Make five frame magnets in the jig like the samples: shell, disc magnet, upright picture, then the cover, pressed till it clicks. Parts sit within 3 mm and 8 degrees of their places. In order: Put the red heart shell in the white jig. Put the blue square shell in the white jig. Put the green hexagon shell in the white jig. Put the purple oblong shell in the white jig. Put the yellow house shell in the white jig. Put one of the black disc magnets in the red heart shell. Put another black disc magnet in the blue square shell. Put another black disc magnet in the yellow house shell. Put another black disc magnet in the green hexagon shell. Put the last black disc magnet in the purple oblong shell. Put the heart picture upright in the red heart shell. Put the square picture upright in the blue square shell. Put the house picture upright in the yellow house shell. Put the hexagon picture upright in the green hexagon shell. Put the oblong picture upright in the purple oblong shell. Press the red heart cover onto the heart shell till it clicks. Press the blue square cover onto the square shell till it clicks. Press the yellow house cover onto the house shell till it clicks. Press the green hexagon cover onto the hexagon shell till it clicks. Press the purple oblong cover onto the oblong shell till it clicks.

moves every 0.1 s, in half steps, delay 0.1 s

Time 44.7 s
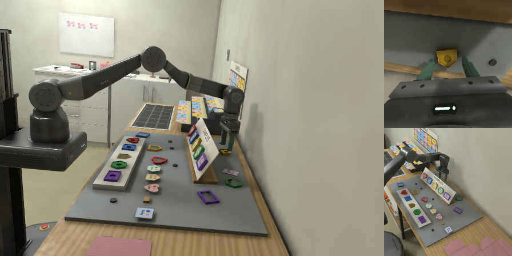C517 R550611556500600500473500596064e462522555

hold
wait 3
R496496498
hold
hold
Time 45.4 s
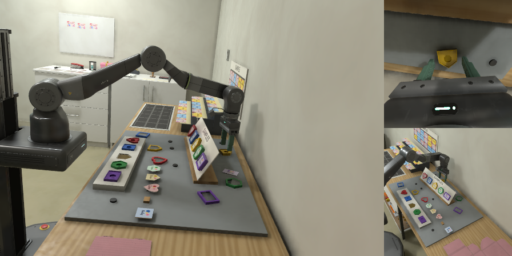C517 R550610556500600500473500596064e462521555

R499500498
hold
R499506498
R497520500
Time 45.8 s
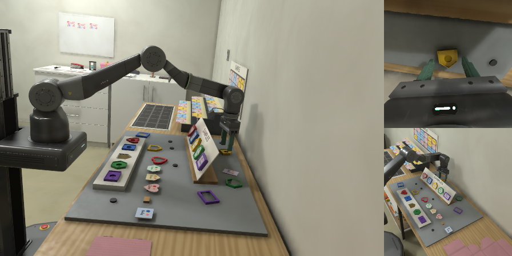C517 R550611556500600500473500596064e462521555

R497528500
R499522498
R499510498
hold
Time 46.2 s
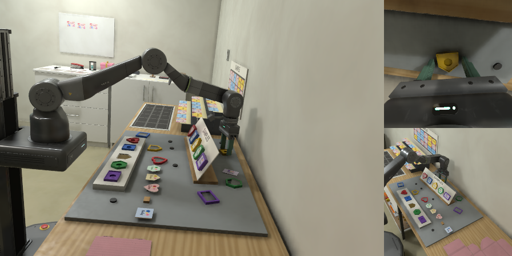C517 R550616555500600500473500596064e463524555

hold
R497498500500500500481
hold
hold
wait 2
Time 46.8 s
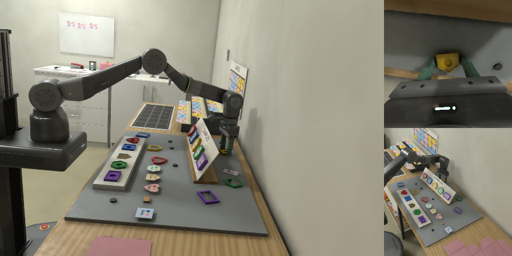C517 R550616555500600500473500596061e463524555

hold
hold
R499498498500500500495
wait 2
R497486500
R493468498
R482442493502502499500
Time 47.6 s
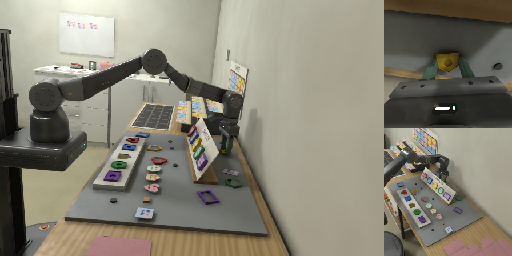C517 R550615555499600500473500596049e463524555

R470420488
R461400482500502500500
R455392481498504501500
R450390478
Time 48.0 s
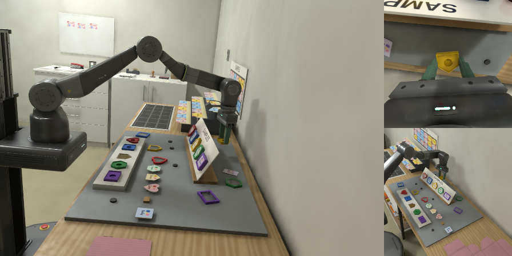C517 R544600553500600500474500597049e457510553

R441400475500504500500
R420430465500506500500
R402462457500508500500
R389486451501508502500
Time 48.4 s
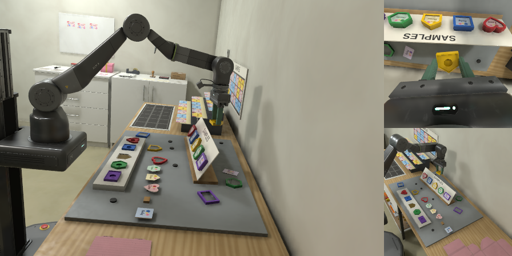C517 R532580548501600500478500598049e443492549

R387502451501508502500
R389518454498508501500
R392530454498508501500
R395540455498508501500
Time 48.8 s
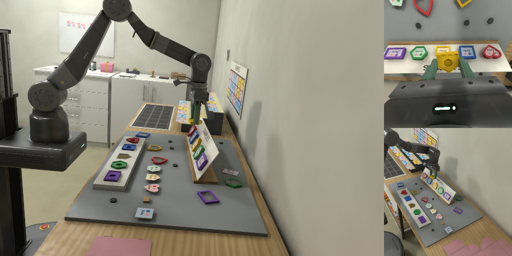C517 R508580537500600500484500599049e427477544

R395544455500508500500
R395544455500508500500
R395542455500508500500
R396544453498508501500
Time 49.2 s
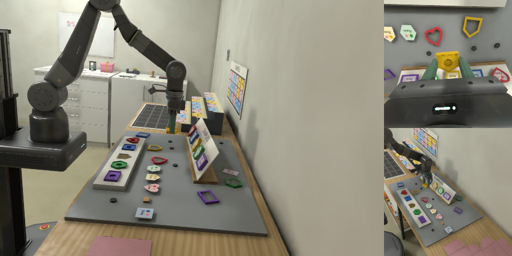C517 R486589528501600500490500599049e416470539

R396544456498508501500
R396544456501508502500
R398542455500508500500
R406540459498506501500
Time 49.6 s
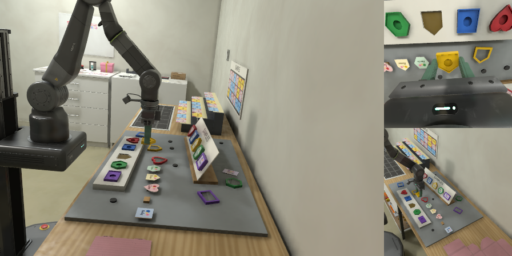C517 R464599518500600500496500600049e410467535

R420534468498504501500
R446526479500504500500
R470518488
R488508494
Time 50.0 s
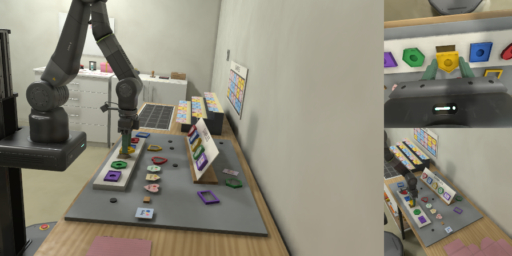C517 R447607511500600500500500600049e409466531

R496502498
hold
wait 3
R501500502
hold
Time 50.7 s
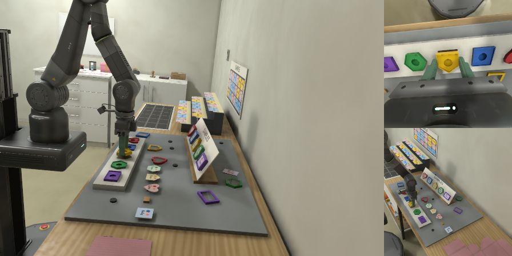C517 R445608510500600500500500600049e409467531

hold
hold
R498512501
R498522501
R498520501
